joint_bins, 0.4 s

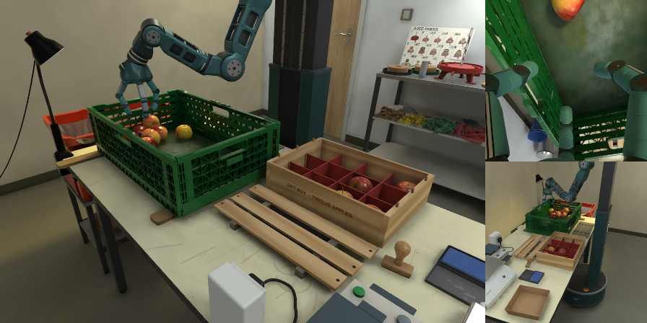R joints 15 18 105 -18 -88 -155, 489 -145 226, -2 2 -100, -71 71 2, 78, tips 0 -48 152, 41 23 152, -41 24 152. Torso joints 765. Base. Camera 893 797 532, -59 -67 -45, -75 67 0

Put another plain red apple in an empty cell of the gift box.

169 122 99 129 167 136 136 128 128 128 128 128 128 128 128 128 128 128 128 128
